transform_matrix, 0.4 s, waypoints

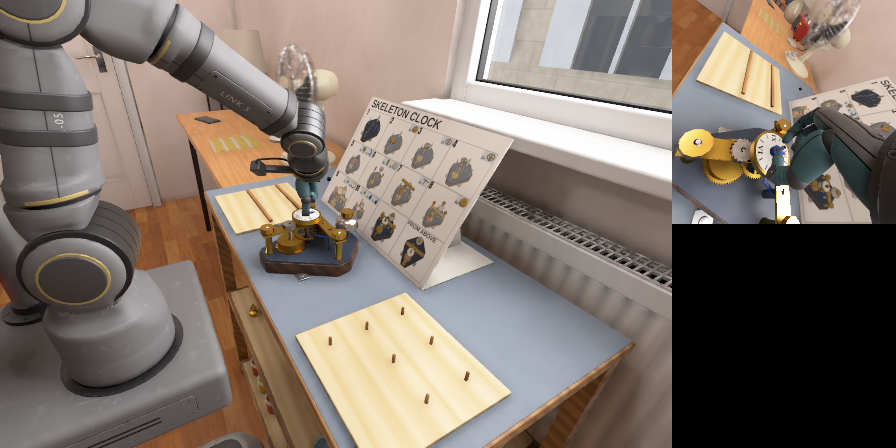R 400 135 103, 0 0 -100, 53 85 0, 10, tips 14 23 91, 15 55 92, 5 37 62. Base. Camera 154 -435 428, 41 76 -50, 88 -47 1
matrix: -0.848 0.529 -0.003 0.400 0.529 0.848 0.000 0.135 0.002 -0.001 -1.000 0.103; gripper: 0.010; thumb: 0.014 0.023 0.091; index: 0.015 0.055 0.092; middle: 0.005 0.037 0.062
base: 0.000 0.000 0.000

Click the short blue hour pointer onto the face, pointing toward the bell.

matrix: -0.848 0.530 -0.003 0.400 0.530 0.848 0.000 0.134 0.003 -0.002 -1.000 0.095; middle: 0.006 0.036 0.061
